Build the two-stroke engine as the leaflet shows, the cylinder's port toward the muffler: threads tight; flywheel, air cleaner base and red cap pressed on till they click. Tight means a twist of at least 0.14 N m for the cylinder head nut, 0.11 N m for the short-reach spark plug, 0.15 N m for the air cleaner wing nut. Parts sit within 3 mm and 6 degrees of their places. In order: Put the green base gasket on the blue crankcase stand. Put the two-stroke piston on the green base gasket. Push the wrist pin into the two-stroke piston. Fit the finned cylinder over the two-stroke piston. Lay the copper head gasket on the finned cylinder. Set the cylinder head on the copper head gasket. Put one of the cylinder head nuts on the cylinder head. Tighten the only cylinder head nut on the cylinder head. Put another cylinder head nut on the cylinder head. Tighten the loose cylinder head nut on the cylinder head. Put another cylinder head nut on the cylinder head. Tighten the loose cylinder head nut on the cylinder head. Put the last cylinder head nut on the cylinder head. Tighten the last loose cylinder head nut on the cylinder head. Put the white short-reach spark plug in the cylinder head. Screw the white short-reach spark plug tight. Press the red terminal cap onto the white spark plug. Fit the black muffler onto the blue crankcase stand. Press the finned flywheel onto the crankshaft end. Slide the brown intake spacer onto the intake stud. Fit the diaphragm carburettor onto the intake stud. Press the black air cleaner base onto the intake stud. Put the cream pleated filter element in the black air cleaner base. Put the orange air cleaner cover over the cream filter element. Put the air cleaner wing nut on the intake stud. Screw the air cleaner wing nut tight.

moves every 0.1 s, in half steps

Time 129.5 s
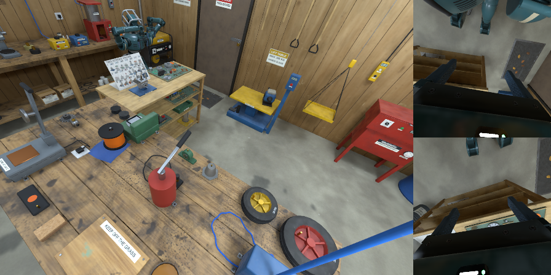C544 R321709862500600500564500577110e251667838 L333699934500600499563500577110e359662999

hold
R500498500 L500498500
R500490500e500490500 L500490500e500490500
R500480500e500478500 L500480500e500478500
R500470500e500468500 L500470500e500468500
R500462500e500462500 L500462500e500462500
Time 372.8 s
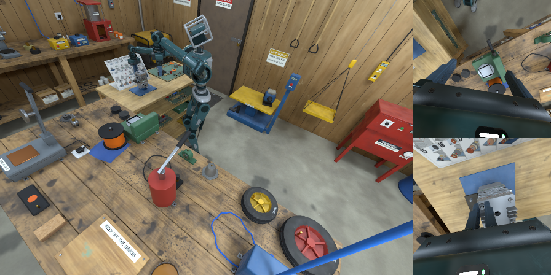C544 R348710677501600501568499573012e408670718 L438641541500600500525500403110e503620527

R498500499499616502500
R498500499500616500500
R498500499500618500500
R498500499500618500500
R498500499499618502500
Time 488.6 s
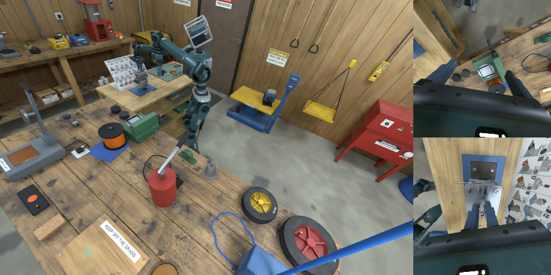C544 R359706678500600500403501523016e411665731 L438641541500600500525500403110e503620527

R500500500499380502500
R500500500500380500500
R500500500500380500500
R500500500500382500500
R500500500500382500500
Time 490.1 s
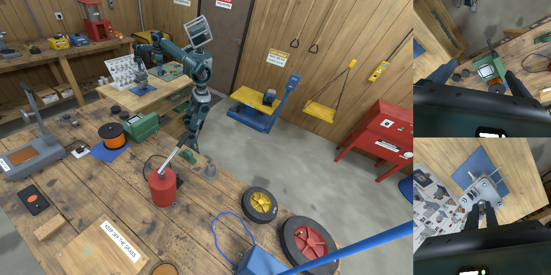C544 R359706678500600500549500413012e411663731 L438641541500600500525500403110e503620527

hold
hold
R500500500500508500500
R500500500500548500500
R500500500500592500500
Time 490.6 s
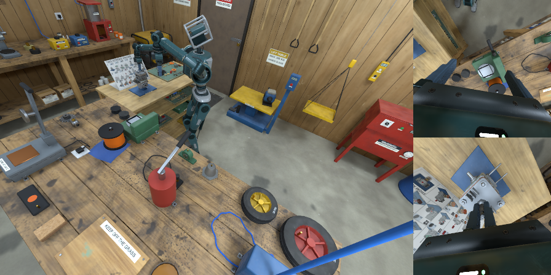C544 R359706678500600500535500406010e411663731 L438641541500600500525500403110e503620527

R500500500500614500500
R500500500500620500500
R500500500500620500500
R500500500498620499500
R500500500498620499500
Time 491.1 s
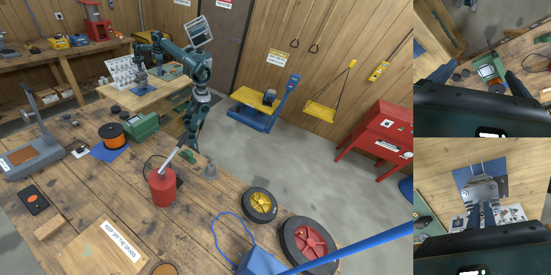C544 R359706678500600500434500425010e411664731 L438641541500600500525500403110e503620527

R500500500498618499500
R500500500498618499500
R500500500498620499500
R500500500498620499500
R500500500498620499500
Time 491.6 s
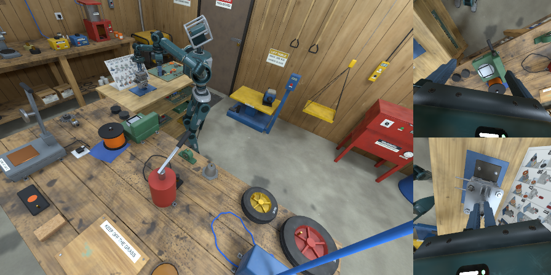C544 R359706678500600500403500525010e411665731 L438641541500600500525500403110e503620527

R500500500498618499500
R500500500500618500500
R500500500500620500500
R500500500498620499500
R500500500500618500500
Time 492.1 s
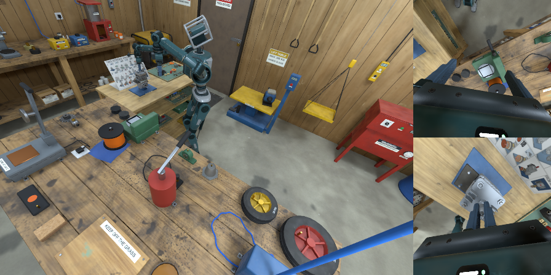C544 R359706678500600500479500598010e411667730 L438641541500600500525500403110e503620527

R500500500500618500500
R500500500498620499500
R500500500500620500500
R500500500500618500500
R500500500498618499500
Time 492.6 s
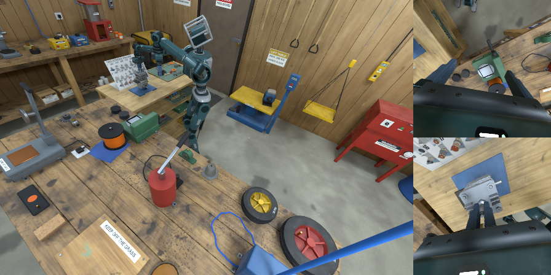C544 R359706678500600500578500563010e411668730 L438641541500600500525500403110e503620527

R500500500500620500500
R500500500500620500500
R500500500498620499500
R500500500500612500500
R500500500500570500500
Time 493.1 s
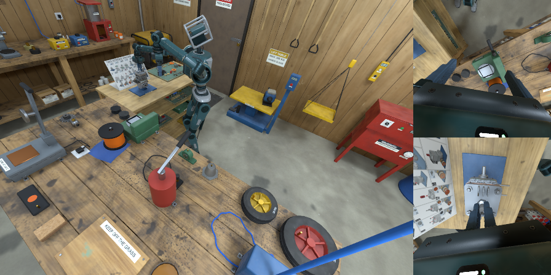C544 R359706678500600500592500460010e411670729 L438641541500600500525500403110e503620527

hold
hold
hold
R500500500500500500510
R500500500500500500506
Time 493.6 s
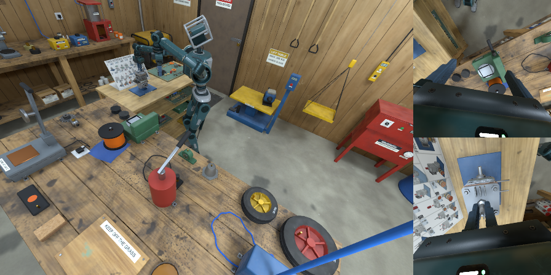C544 R359706679500600500587500450018e411671729 L438641541500600500525500403110e503620527

hold
hold
R500500500500474500500
R500500500500428500500
R500500500500394500500
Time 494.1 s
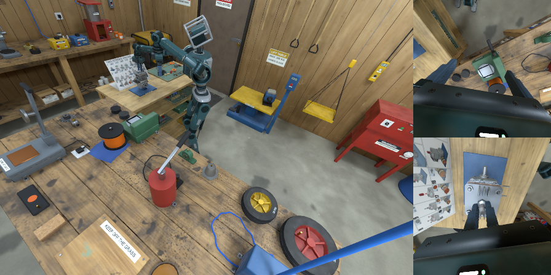C544 R359706678500600500599500483016e411670729 L438641541500600500525500403110e503620527

R500500500500382500500
R500500500500380500500
R500500500500380500500
R500500500500380500500
R500500500500382500500
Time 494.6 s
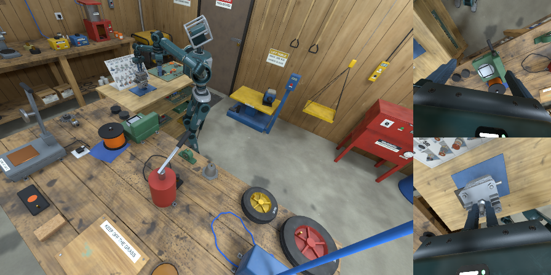C544 R359707678500600500559500581016e411668730 L438641541500600500525500403110e503620527

R500500500500382500500
R500500500500382500500
R500500500499380502500
R500500500497380501500
R500500500500380500500
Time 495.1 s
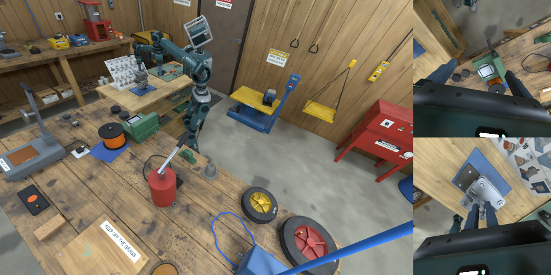C544 R359706678500600499454500589016e411666731 L438641541500600500525500403110e503620527

R500500500500382500500
R500500500500382500500
R500500500500380500500
R500500500500380500500
R500500500499380502500
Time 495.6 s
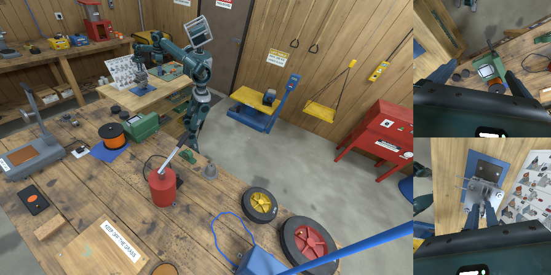C544 R359707678500600500400500499016e411665731 L438641541500600500525500403110e503620527

R500500500499382502500
R500500500500382500500
R500500500500380500500
R500500500500380500500
R500500500500380500500
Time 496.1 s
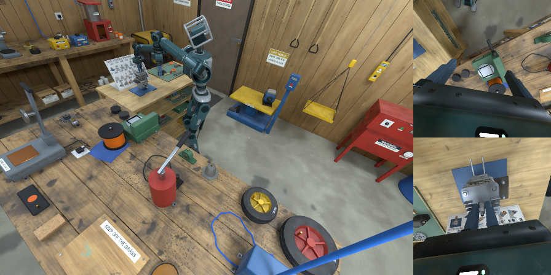C544 R359707678500600500456500410016e411664731 L438641541500600500525500403110e503620527

R500500500500382500500
R500500500499382502500
R500500500499380502500
R500500500502406501500
R500500500502454501500
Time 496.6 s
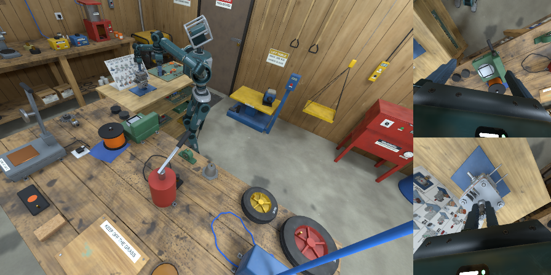C544 R359707678500600500548500412016e411663731 L438641541500600500525500403110e503620527

R500500500500488500500
hold
R500500500
R500500500500502500484
hold
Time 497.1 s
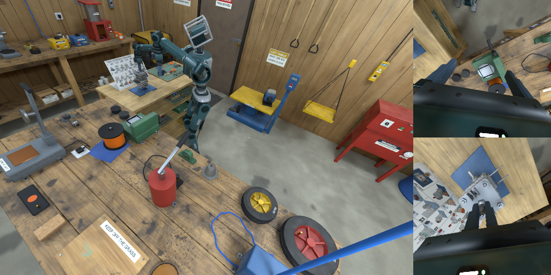C544 R359707678500600500549500413011e411663731 L438641541500600500525500403110e503620527

R500500500500500500500
hold
R500500500500526500500
R500500500500574500500
R500500500500608500500
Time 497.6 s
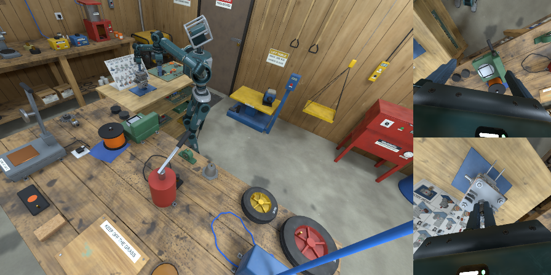C544 R359707678500600500516500401010e411663731 L438641541500600500525500403110e503620527

R500500500500618500500
R500500500500618500500
R500500500498620499500
R500500500498620499500
R500500500500620500500
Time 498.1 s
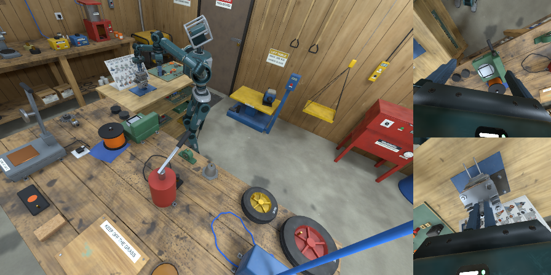C544 R359707678500600500419500441010e411664731 L438641541500600500525500403110e503620527

R500500500498620499500
R500500500498620499500
R500500500500620500500
R500500500500618500500
R500500500498618499500
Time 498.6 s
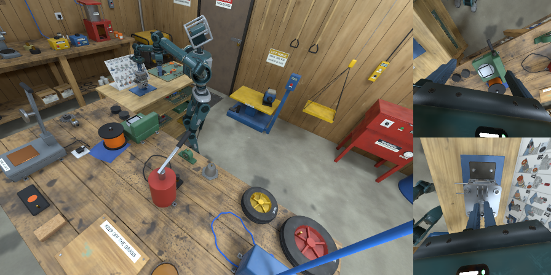C544 R359707678500600500411500546010e411666731 L438641541500600500525500403110e503620527

R500500500498620499500
R500500500500620500500
R500500500500620500500
R500500500498620499500
R500500500500620500500
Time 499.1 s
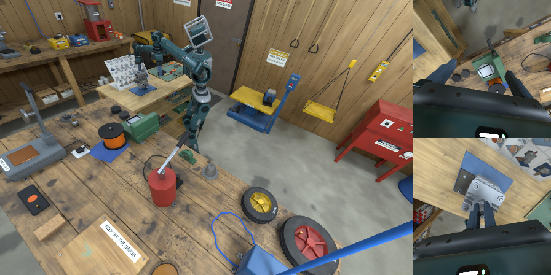C544 R359707678500600500502500600010e411667730 L438641541500600500525500403110e503620527

R500500500500618500500
R500500500498618499500
R500500500500620500500
R500500500500620500500
R500500500498620499500
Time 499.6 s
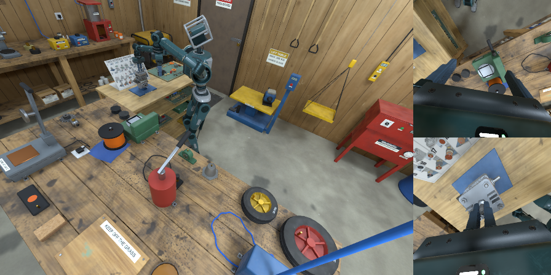C544 R359707679500600500590500544010e411669730 L438641541500600500525500403110e503620527

R501500498500620500500
R501500498500620500500
R501500498498618499500
R500500500498592499500
R500500500500546500500
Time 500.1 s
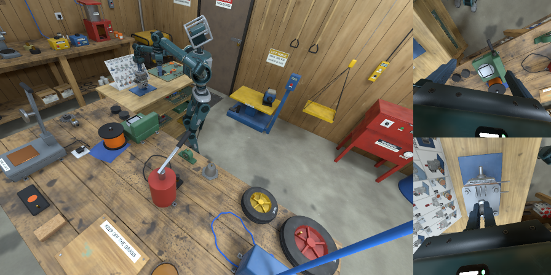C544 R359707679500600500587500451010e411671729 L438641541500600500525500403110e503620527

hold
hold
R500500500498500499510
R500500500500500500506
R500500500500500500500
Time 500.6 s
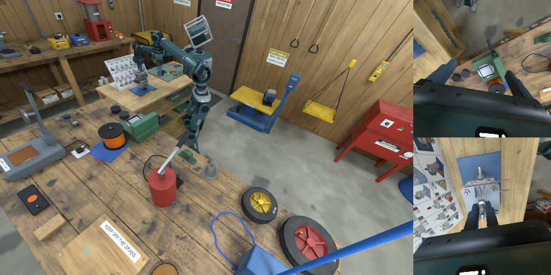C544 R359707679500600500586500450016e411671729 L438641541500600500525500403110e503620527

hold
R500500500500492500500
R500500500500452500500
R500498500500408500500
R500500500500386500500
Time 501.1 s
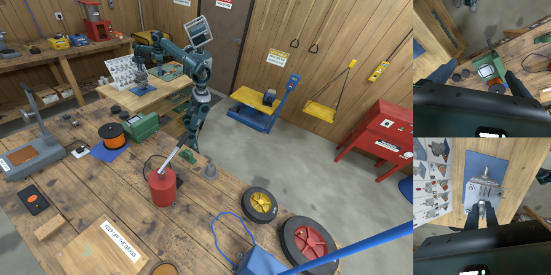C544 R359707678500600500600500493016e411670729 L438641541500600500525500403110e503620527

R500500500500380500500
R500500500500380500500
R500500500499380502500
R500500500499380502500
R500500500500380500500
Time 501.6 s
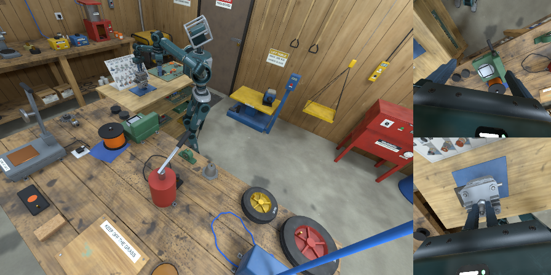C544 R359707678500600500551500586016e411668730 L438641541500600500525500403110e503620527

R500500500500382500500
R500500500500382500500
R500500500500380500500
R498500499500380500500
R500500500499380502500
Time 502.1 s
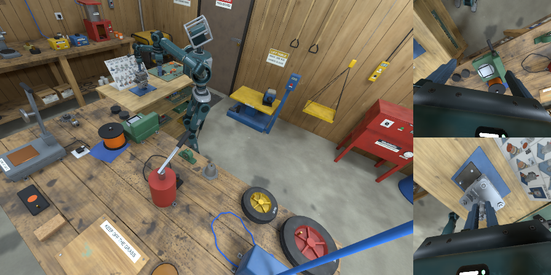C544 R359707678500600500446500584016e411666730 L438641541500600500525500403110e503620527

R500500500499380502500
R500500500500380500500
R500500500500382500500
R500500500500382500500
R500500500500380500500
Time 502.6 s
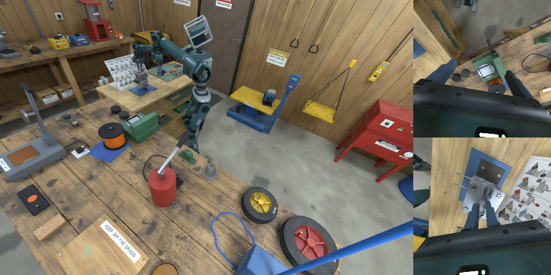C544 R359707678500600500401500490016e411665731 L438641541500600500525500403110e503620527

R500500500500380500500
R500500500500382500500
R500500500500382500500
R500500500500380500500
R500500500500380500500
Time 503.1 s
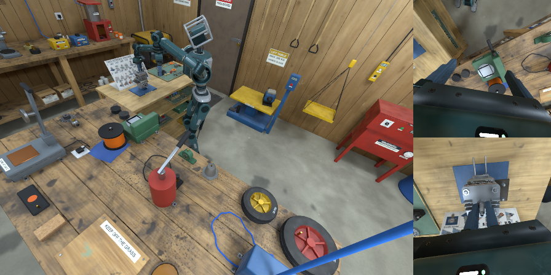C544 R359707678500600500465500406016e411664731 L438641541500600500525500403110e503620527

R500500500499388502500
R500500500499430502500
R500500500500474500500
hold
hold
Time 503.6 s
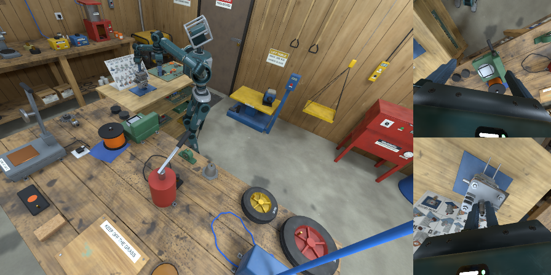C544 R359707678500600500507500400016e411664731 L438641541500600500525500403110e503620527

R500500500500502500484
hold
R500500500500500500500
hold
R500500500500508500500
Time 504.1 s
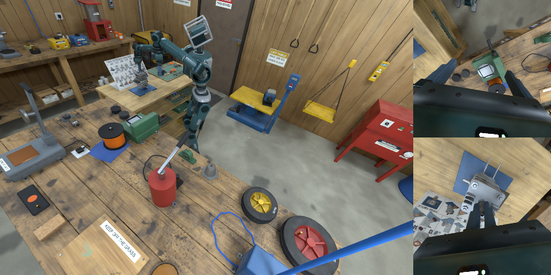C544 R359707678500600500506500400010e411664731 L438641541500600500525500403110e503620527

R500498500500546500500
R500498500500586500500
R500498500500606500500
R500498500500608500500
R500498500500610500500
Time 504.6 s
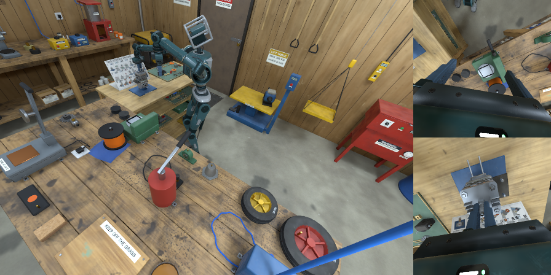C544 R359707678500600500431500428010e411664731 L438641541500600500525500403110e503620527

R500498500500610500500
R500498500500610500500
R500498500498610499500
R500498500498610499500
R500498500500610500500
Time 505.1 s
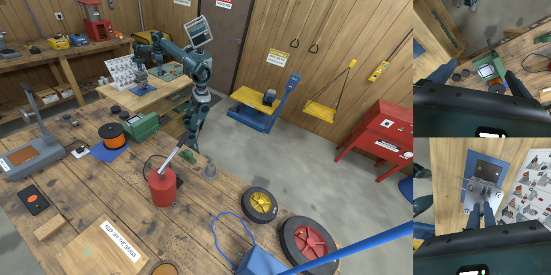C544 R359707678500600500402500521010e411665731 L438641541500600500525500403110e503620527

R500498500500610500500
R500498500498610499500
R500498500498610499500
R500498500500610500500
R500498500500612500500
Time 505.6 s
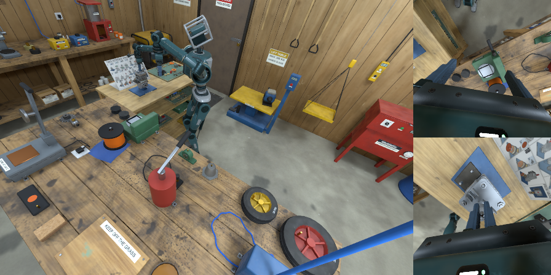C544 R359707678500600500467500594010e411667731 L438641541500600500525500403110e503620527

R500498500500606500500
R500498500500578500500
R500498500500546500500
R500498500500530500500
R500498500500528500500
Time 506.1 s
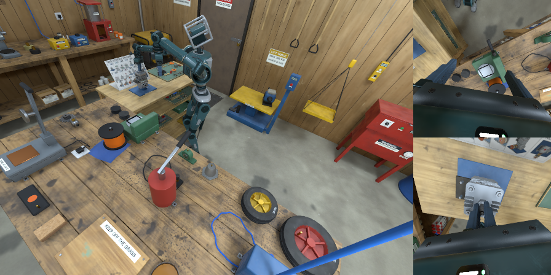C544 R359707678500600500521500598010e411667730 L438641541500600500525500403110e503620527

R500498500498528499500
R500498500498528499500
R500498500500534500500
R500498500500538500500
R500500500500534500500
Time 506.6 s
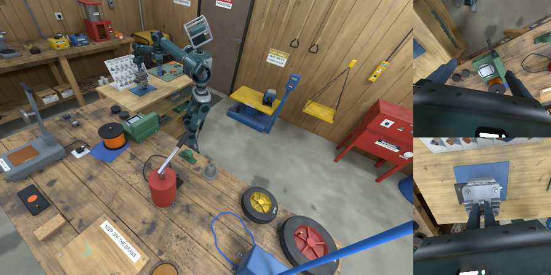C544 R359707679500600500549500587010e411668730 L438641541500600500525500403110e503620527

R500500500500526500500
R501500498500514500500
hold
hold
R500500500500502500510
hold
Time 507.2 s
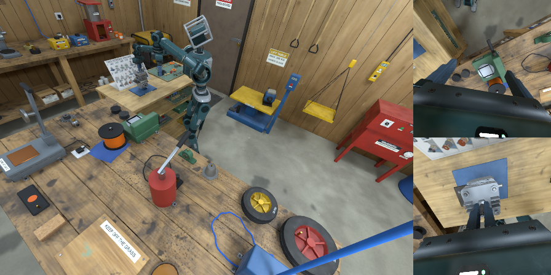C544 R359707679500600500556500583011e411668730 L438641541500600500525500403110e503620527

hold
hold
R500500500
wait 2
R502472501
R502444501e496460499
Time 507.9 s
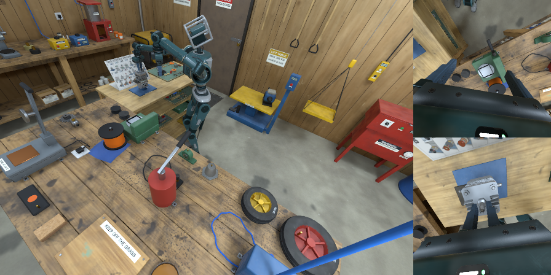C544 R359703678500600500557500582020e411667730 L438641541500600500525500403110e503620527

R502436501e499448504
R503446509e502450507
R509466530e512466529
R521488553498498499500
R534514578498494499500
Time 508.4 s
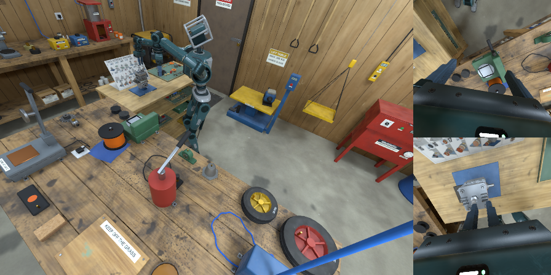C544 R362694686500600500556500583020e413657736 L438641541500600500525500403110e503620527

R541532595500492500520
R547548603500492500500
R550554600501490498500
R551558598501486498500
R552560596500484500500
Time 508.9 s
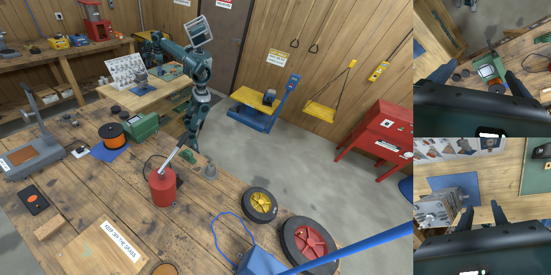C544 R375707713500600500547500588040e429663760 L438641541500600500525500403110e503620527

R552560596500484500500
R552560596501484498500
R550562593501484498500
R552562594500484500500
R552560594500484500500
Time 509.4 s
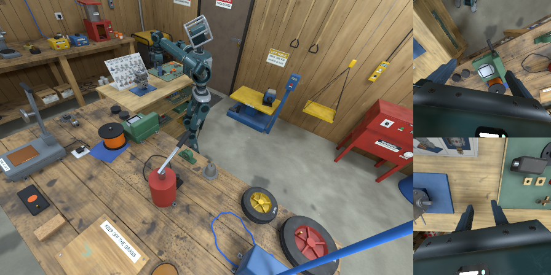C544 R389724739500600500533500594040e452663775 L438641541500600500525500403110e503620527

R552558596500484500500
R552556596500482500500
R553554598500484500500
R552550600500484500500e560484515
R549546604499486502500e552488508
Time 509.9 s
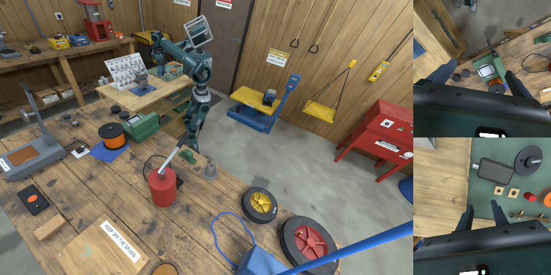C544 R403738766500600500518500598040e471657781 L438641541500600500525500403110e503620527

R549542605499486502500
R550536606500488500500
R544526600500490500500
R536518591502492501500
R526514571
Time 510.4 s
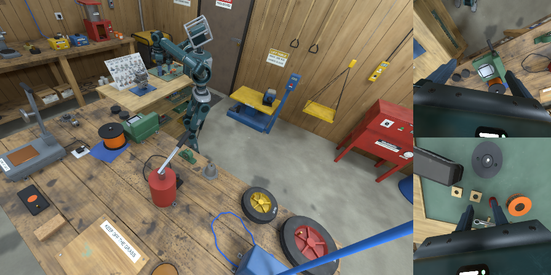C544 R415746792500600500508500600040e479654782 L438641541500600500525500403110e503620527

R518510550500496500500
R509506524500498500500
R502502507
hold
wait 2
R507508498503500499500
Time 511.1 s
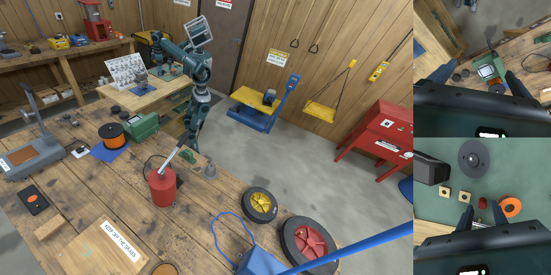C544 R417747797500600500507500600040e480653782 L438641541500600500525500403110e503620527

R515516498
R513522500
R504524499500500500494
R500526500
R500524500
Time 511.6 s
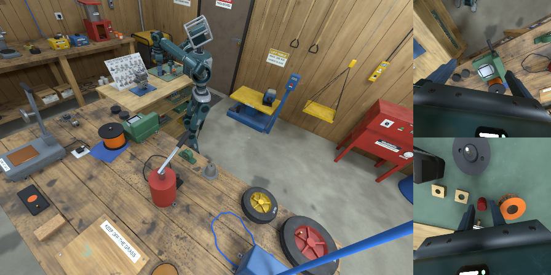C544 R419753796500600501507499600034e478654782 L438641541500600500525500403110e503620527

R500518500
R500512500
R500506500
hold
hold
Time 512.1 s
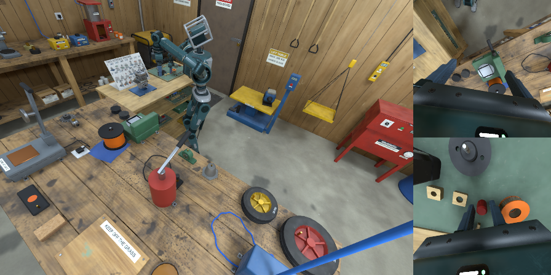C544 R419755796500600501507499600034e477655782 L438641541500600500525500403110e503620527

R500500500500500500477
hold
hold
hold
hold
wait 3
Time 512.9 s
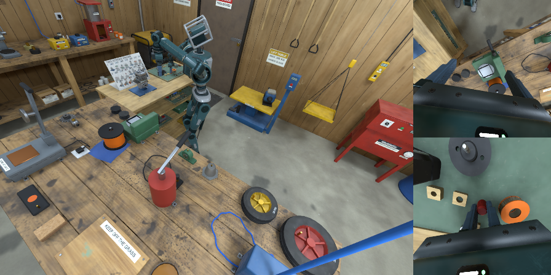C544 R419755796500600501507499600021e477655782 L438641541500600500525500403110e503620527

R500480500
R499460497
R488460479
R474468456
R461468431e494506500
